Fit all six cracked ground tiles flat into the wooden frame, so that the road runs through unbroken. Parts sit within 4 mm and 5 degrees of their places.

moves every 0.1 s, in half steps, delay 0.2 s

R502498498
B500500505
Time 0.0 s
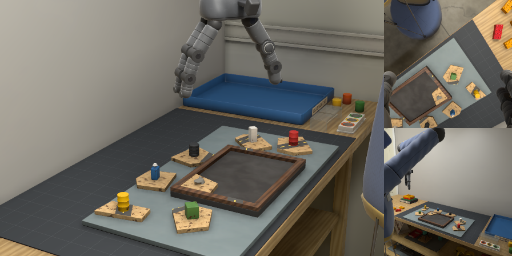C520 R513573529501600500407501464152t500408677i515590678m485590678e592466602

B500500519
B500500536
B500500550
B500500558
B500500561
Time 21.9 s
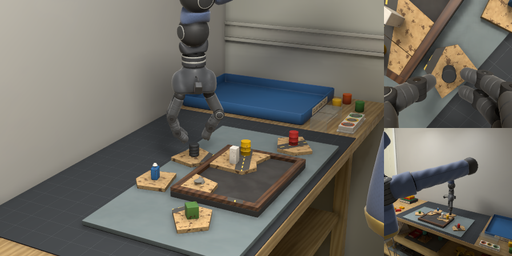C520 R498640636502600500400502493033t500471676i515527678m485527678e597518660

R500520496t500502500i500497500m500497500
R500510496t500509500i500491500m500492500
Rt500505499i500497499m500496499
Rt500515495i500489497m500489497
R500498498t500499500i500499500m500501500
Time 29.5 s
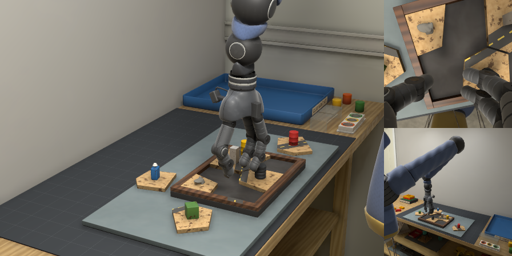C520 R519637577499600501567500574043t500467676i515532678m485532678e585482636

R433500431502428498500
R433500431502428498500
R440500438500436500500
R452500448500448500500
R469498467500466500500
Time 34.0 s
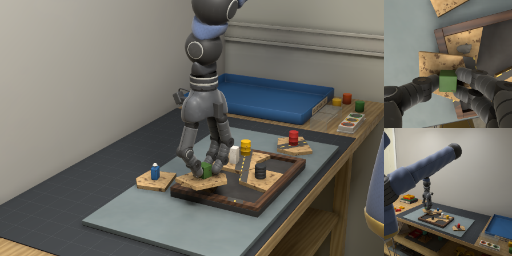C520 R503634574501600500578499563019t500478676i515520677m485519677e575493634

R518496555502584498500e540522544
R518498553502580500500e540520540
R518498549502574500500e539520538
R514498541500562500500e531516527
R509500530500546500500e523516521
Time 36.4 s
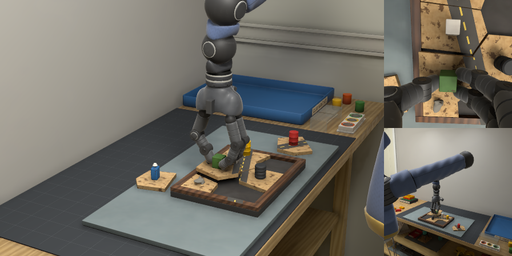C520 R511640598501600501587499450019t500478676i515520677m485519677e591507653

R502508498
R500508498
R498506498
R498506498
R500506498t500514495i500489497m500488497
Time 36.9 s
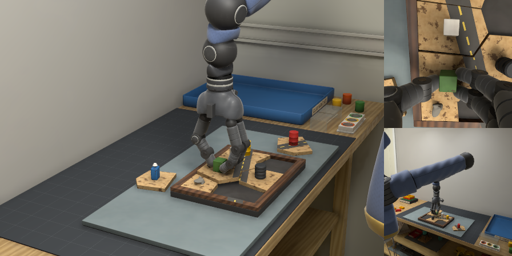C520 R512643599501600500586499449019t500478676i515520677m485519677e591509654

R500504498t500505498i500496499m500496499
R500502498t500499500i500501500m500501500
Rt500498500i500502500m500502500
Rt500498500i500503500m500503500
hold
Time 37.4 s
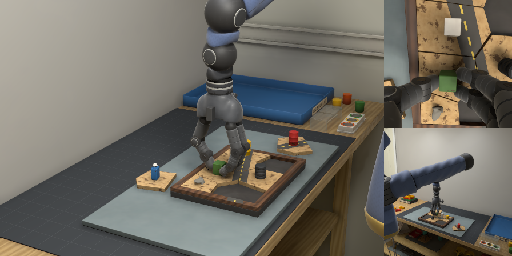C520 R512645599501600501586499449023t500476676i515522678m485521678e590510654

hold
R500490498t500496500i500503500m500505500
R500478496t500492500i500508500m500509500
R498466496
R494458498500498500500t500501500i500501500m500501500
R482466499500490500500i500497500m500497500
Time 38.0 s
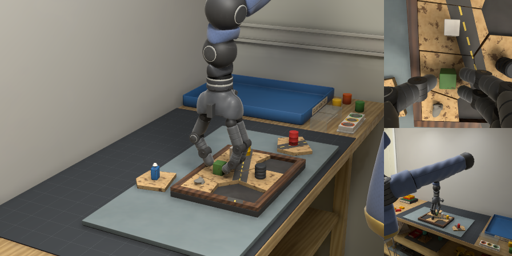C520 R512642599501600500586499449035t500470676i515528678m485528678e591509654

R466482501500482500500t500504501e481484481
R444492500500474500500
R430496501500466500500
R424498501500464500500
R424498501502464502500
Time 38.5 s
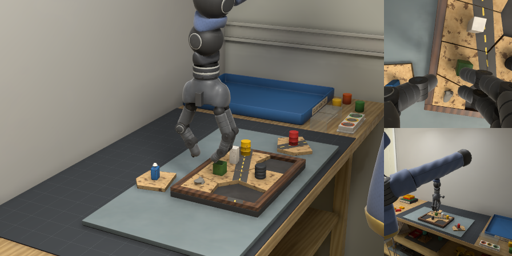C520 R502636599501600500593499464032t500472677i515527678m485527678e587503650

R424498501502462502500
R426498503502462502500
R430498503502466502500
R438498502500470502500
R460498498500480502500
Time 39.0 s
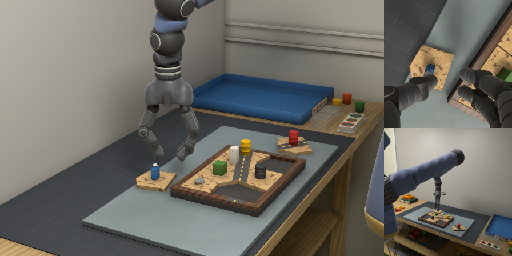C520 R481636600501600500600499500032t500472677i515526678m485526678e573503639

R480498497502490502500e485498483
R492498498502496502500
hold
R502498498500500500500
hold
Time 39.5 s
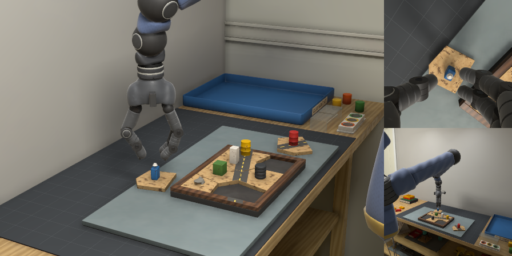C520 R473636601501600501599499513032t500472677i515526678m485526678e567502632

R500500498
R500508498
R500516496t500505500i500497500m500496500
R502528496t500506500i500496500m500495500
R502536498i500496500m500495500
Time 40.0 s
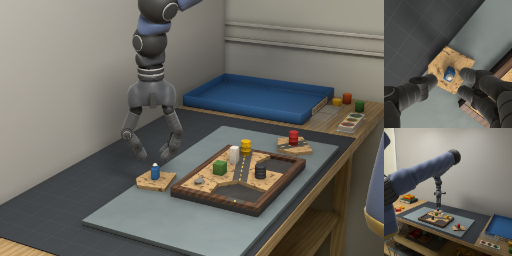C520 R473638601501600501599499513031t500473677i515526678m485526678e567503632

R500534498500500500500t500501499i500500501m500499500
R500528496t500506498i500497499m500496499
R500520496t500504500i500497500m500497500
R500510498i500495500m500495500
Rt500503501
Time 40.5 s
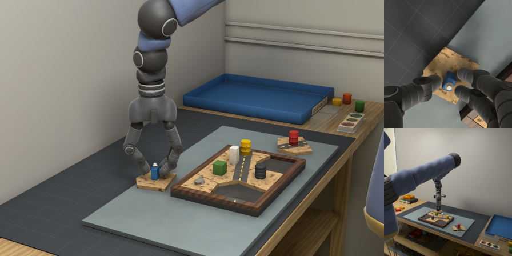C520 R473647601501600500599499513019t500480676i515522678m485521678e565509633

Rt500504500i500496500m500495500
R500498498t500503500i500495500m500496500
Rt500500499i500495500m500499500
Rt500508497i500494498m500494498
Rt500517492i500490495m500488495
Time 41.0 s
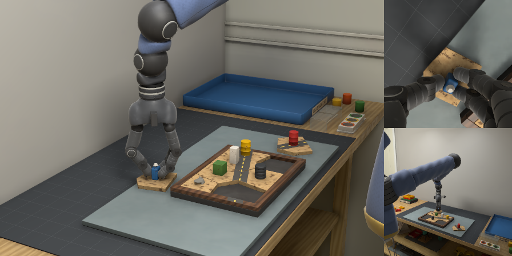C520 R473648601501600500599499513011t500484677i515517678m485516678e564510633

hold
R500490498t500512495i500494497m500491496
R502480498m500490497
R512460498t500512496i500493498m500489496
R526442501500502500500t500512495
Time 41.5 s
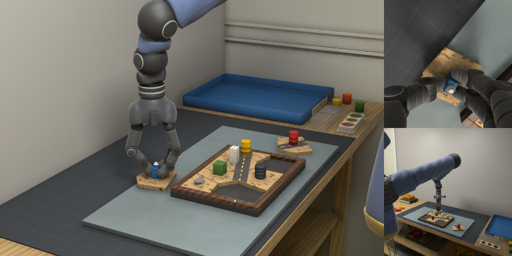C520 R473647601501600500599499513007t500486676i515515677m485516678e565510633

R552432506500506498500t500513495i500492497m500487495e549452524
R580432513498508498500t500514494i500490497e567448535
R600446514498508498500t500515493i500490496m500486494
R609464516500508498500
R613482518500510496500t500514494i500491496
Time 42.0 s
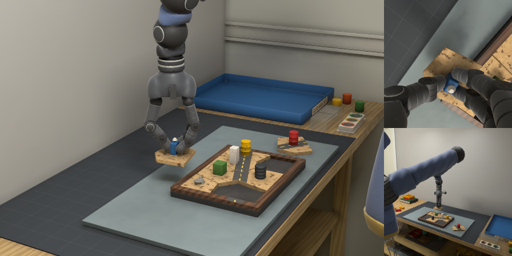C520 R487631603501600500600499509007t500486676i515515677m485516678e576498639

R613494516498510496500
R614498514498510496500e582494545
R613496516500510496500t500513495i500492497m500487495e585490539
R611496516500510496500e587494539
R609502516500510496500e587500537
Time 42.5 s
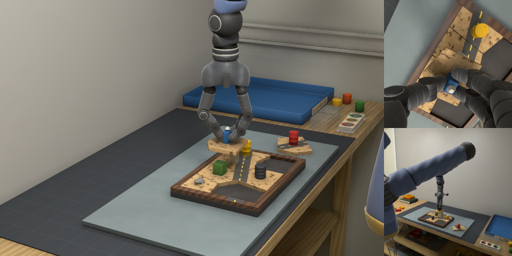C520 R519628609502600500600498500007t500486676i515515677m485516678e601493653

R596514514500508496500e571510533
R576526509498506498500t500512495i500493497m500488495e555520528
R546538506500504498500
R524546501t500511495
R508536496500502498500i500493498
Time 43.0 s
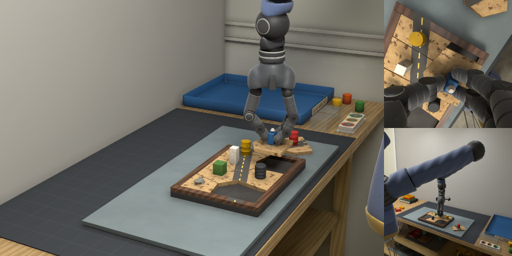C520 R545632613503600500600497492007t500486676i515515677m485516678e622493662

R502520498
R500508498
hold
hold
R498500498
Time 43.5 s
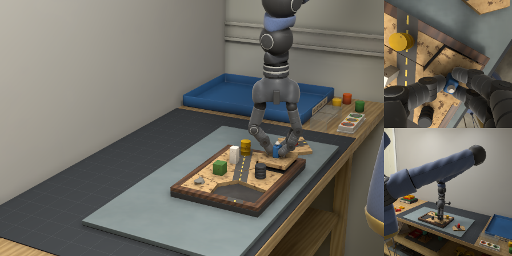C520 R546640613504600500600496491007t500486676i515515678m485516678e622499664

R496504500t500510496
R498506498i500494498
R500508498m500489496
R500510498
R500508498
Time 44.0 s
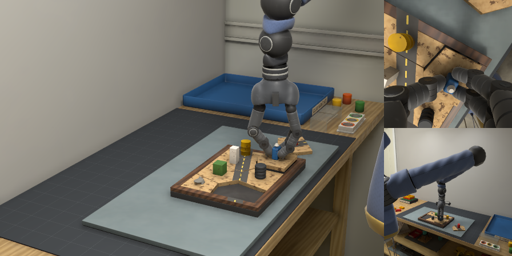C520 R546641613504600500600496491007t500486676i515515678m485516678e621500665

R500508496
R500508496t500508497i500496498m500492497
R502506496t500503499i500499500m500498500
R502504496t500500499i500501500m500501500
Rt500498500i500502500m500502500
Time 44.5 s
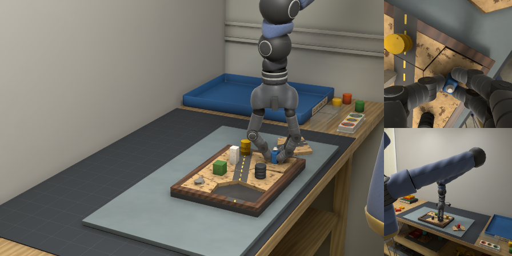C520 R546644614504600500600496491008t500485677i515515678m485516678e620502665

Rt500497500i500504500m500503500
Rt500497500i500504500m500504500
hold
R500496496t500496500i500504500m500503500
R500488496t500491500i500507500m500507500
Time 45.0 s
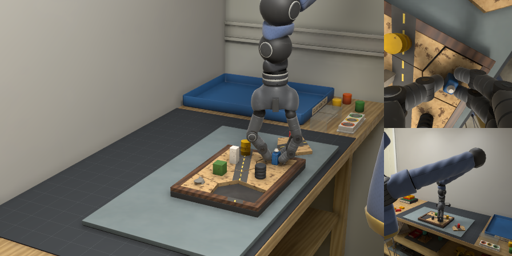C520 R546644614504600500600496491015t500482677i515519678m485520678e620503665

R500478498m500506500
R500466498e512478494
R498460498t500497500i500503500m500503500e514472493
R500466500t500497500i500503500m500503500
R504478506500502500500t500497500i500503500
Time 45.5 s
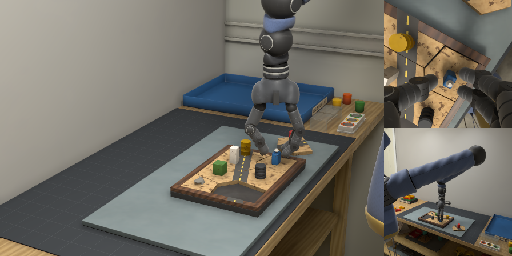C520 R546639614504600500600496491031t500473677i515526678m485526678e622500664

R509490524500508500500
R516496543500512500500
R526498559502514500500
R531496569502516502500e567506519
R533496573502518502500e571506517
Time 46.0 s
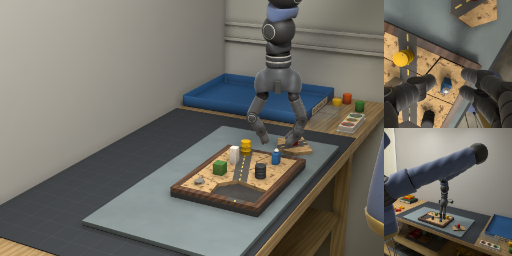C520 R549635621503600500599497485037t500470677i515529678m485529678e629497665

R533496573502520502500e567510515
R531498573502520500500e565512515
R531496573502518500500e562512512
R529496569502516502500e558512508
R526496559502514502500
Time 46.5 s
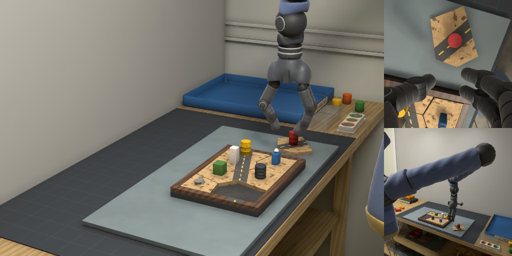C520 R559635642502600500594498467037t500470677i515529678m485529678e647499670

R516498539502510500500
R507496518502506500500
hold
hold
hold
